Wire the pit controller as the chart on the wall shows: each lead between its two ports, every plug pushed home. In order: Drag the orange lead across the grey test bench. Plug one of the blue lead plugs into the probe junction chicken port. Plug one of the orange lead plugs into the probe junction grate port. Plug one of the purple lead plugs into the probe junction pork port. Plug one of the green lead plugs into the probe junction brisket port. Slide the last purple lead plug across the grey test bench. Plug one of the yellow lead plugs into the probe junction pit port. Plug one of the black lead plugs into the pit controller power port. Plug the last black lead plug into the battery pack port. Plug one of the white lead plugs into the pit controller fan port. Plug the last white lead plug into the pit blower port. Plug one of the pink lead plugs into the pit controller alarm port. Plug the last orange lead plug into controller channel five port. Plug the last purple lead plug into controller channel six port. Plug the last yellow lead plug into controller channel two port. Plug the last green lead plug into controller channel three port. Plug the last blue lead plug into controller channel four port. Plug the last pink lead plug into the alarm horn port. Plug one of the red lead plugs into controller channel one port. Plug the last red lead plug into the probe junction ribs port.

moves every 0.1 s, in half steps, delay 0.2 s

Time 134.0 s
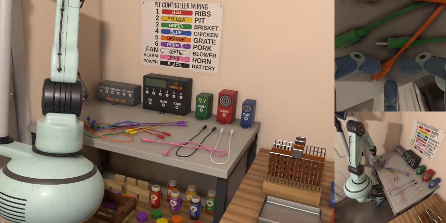C518 R401630599500600500508500400027t500479633i518511632m482511632e421493559

hold
R500500500
hold
E498501
E481508
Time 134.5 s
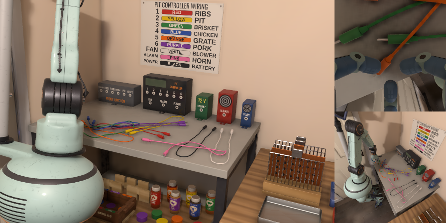C518 R401627599500600500508500400027t500479633i518511632m482511632e422492556

E452521
E420534
E401542
E401542
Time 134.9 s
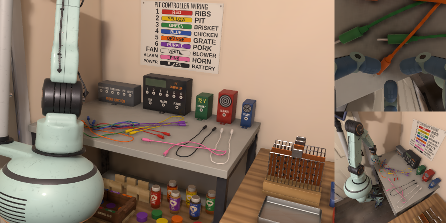C518 R401627599500600500508500400027t500479633i518511632m482511632e422492556

E422533
hold
hold
hold
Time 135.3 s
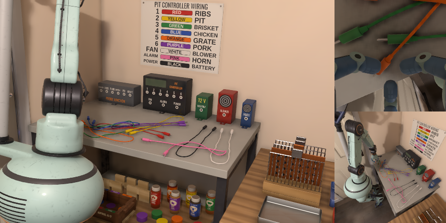C518 R401627599500600500508500400027t500479633i518511632m482511632e422492556

hold
hold
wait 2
R507484515500512500500
R515470529497528500500
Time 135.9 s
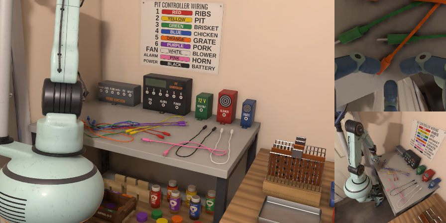C518 R401627599500600500508500400027t500479633i518511632m482511632e422492556

R520476535496542501500
R520488538496552501500
R521496540496556501500
R521502540496558501500
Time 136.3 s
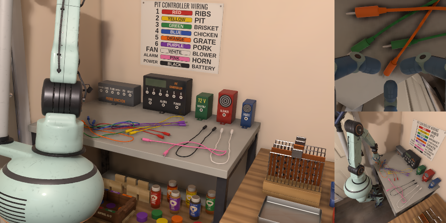C518 R404623603499600498489498401027t500479633i518511632m482511632e423492555

R520504538496558501500
R520504538496558501500
R523506538497558503500
R521508540498556504500
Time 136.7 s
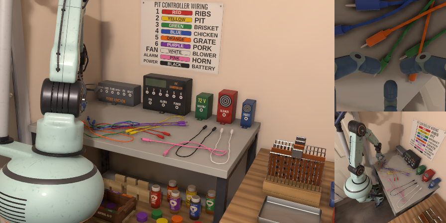C518 R408623612496600495448494415027t500479633i518511632m482511632e424494561

R520510538498556504500
R523514538497556503500
R524518540498542501500
R521522540500526500500
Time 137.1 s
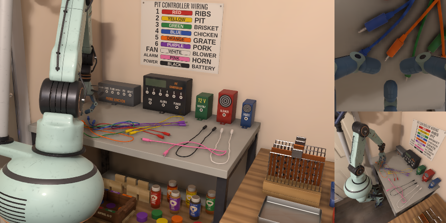C518 R413624621491600496417490445027t500479633i518511632m482511632e426497567

R514514525
hold
hold
R499500498
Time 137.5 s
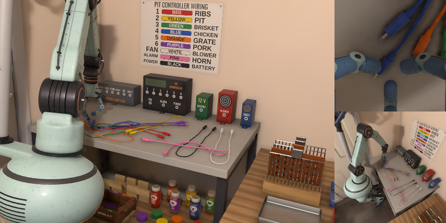C518 R417628628490599496407489465027t500479633i518511632m482511632e428501573

R500504500
R499514498503494500500
R496524498503490500500
R496524498
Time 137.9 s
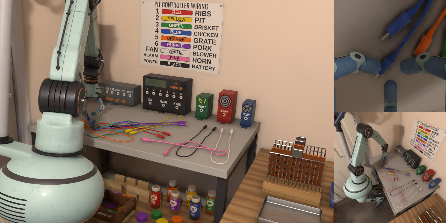C518 R417628628490599497407490465027t500479633i518511632m482511632e428501573

R500520500500498500500
R500512500
hold
hold
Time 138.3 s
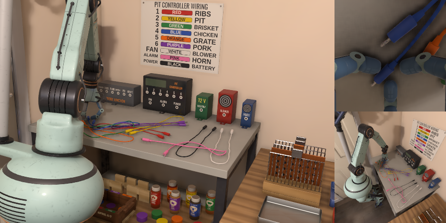C518 R417633628490599497409490460026t500479633i518511632m482511632e427503576

hold
Ri500500501
Rt500504501i496498501m504497501
Rm504497500
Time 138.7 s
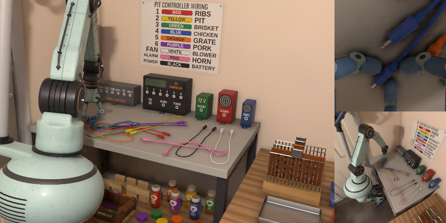C518 R417633628490599497409490460026t500479632i518511632m482511632e427503576

Rt500504501i495497500m504497500
Rt500503501i495497500m505497500
Rt500503500i495497499
Rt500498500i495497499m500500499
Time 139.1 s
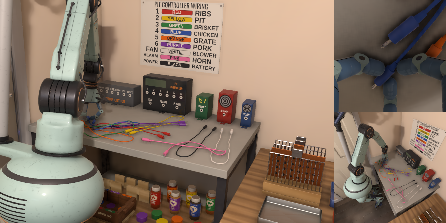C518 R417633628490599497409490460017t500484632i514509633m486508633e427503576

Ri495496499m499500499
Ri495496499
Rt500501500i499499499m501499499
Rt500505498i495497496m507496496
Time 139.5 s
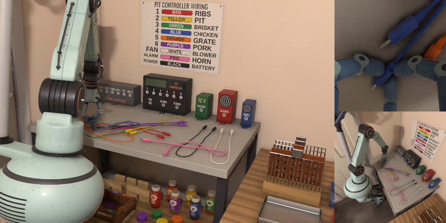C518 R417634628490599497409490460013t500483632i510506633m487508632e427503576

Rt500509496i491494492m512493492
Rt500511494i489492490m513492491
Rm509493493
Rt500511494i491492492m508492493
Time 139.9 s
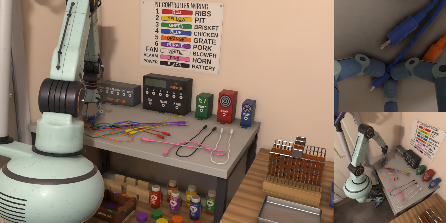C518 R417634628490599497409490460007t500485631i506505631m492507630e427503576

Rm508491493
hold
hold
R500476503
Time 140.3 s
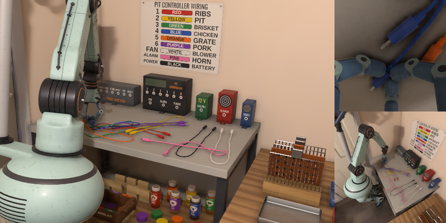C518 R417634628490599497409490460006t500485632i506505631m492507631e427503577

R499454511
R496446538500504500500t500511493i492491492m507490492
R492448570500510500500
R491464593503516500500
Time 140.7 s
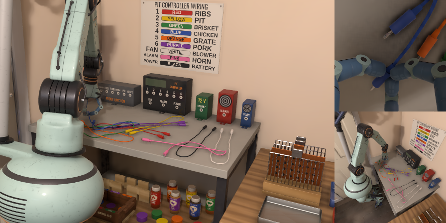C518 R416627630490599498409490461006t500485632i506505631m492507631e427501574

R492478600504524499500
R491488603507528496500
R491492603512528495500
R491496606513530494500i493490493m507489492
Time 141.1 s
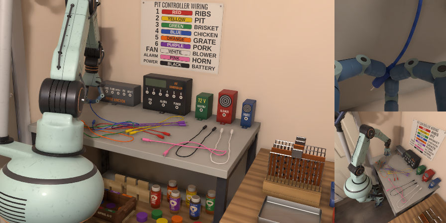C518 R415620650491600501404491474006t500485632i506505631m492507631e426505579

R493500604512528492500
R497504603510524494500
R499508599510520494500
R503512582
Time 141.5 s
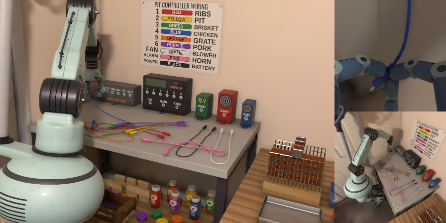C518 R413619674497599510400498495006t500485632i506505631m492506631e423515590

R506514559504504499500i494491493m506489492
R505508530
R502502509
R500500500
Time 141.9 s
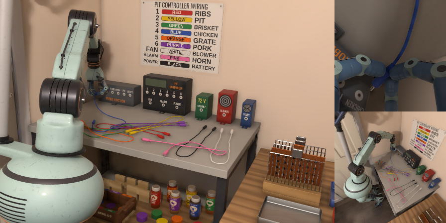C518 R414621690500599513400500502006t500485632i506505631m492506631e421528600

hold
hold
R504500507t500511492i495490494m505488492
R506498513500498500500
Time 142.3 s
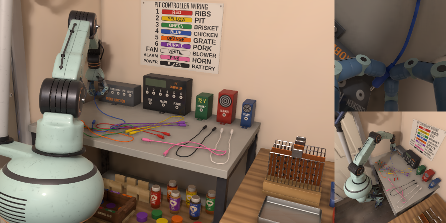C518 R414621690500599514400500502006t500485632i506505631m492506631e421529601

R509500516
R507500515
R506500513
R505500512
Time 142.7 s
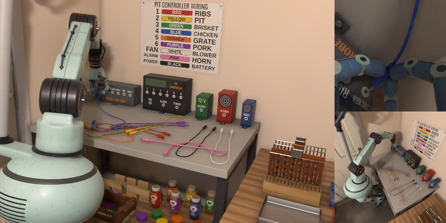C518 R415621693500599514400500501006t500485632i506504631m492506631e422531602

R505502509
R504502507t500512492i496491495m504488493
hold
hold
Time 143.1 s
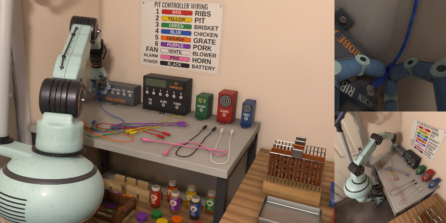C518 R416621695500599514400500501006t500485631i506504631m492506631e422534604

R501498502
hold
hold
hold
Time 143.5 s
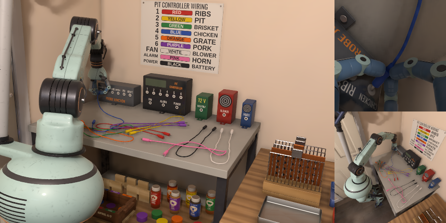C518 R416621695500599514400500501006t500485631i506504632m492506631e422534604

R500498503502500499500
R500498503504500499500
R497496505510500499500
R494494505514500501500
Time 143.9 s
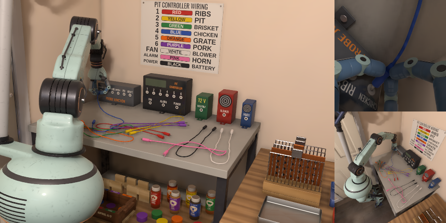C518 R416621695500599514400500501006t500485632i506504632m492506631e422534604

R490492506518500500500
R487490509520500499500t500512494i488492490m511493490
R485490510518500500500
R486490512518498500500
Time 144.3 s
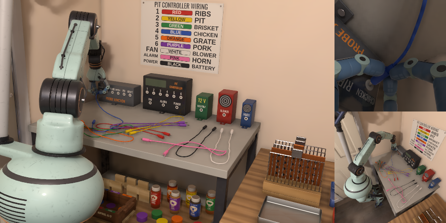C518 R415621696501597525400500502006t500484632i505505631m491505632e422529601

R492492512513498499500t500514491m512493489
R495494512507498499500
R500494516
R504494520
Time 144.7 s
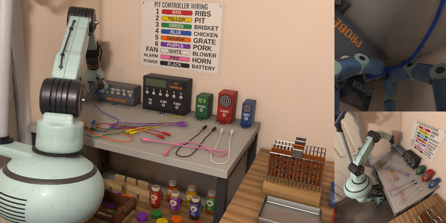C518 R413620697501594534400500502006t500483635i503506631m491504632e421525598

R507496523
R508496525
R507496526
R508496528
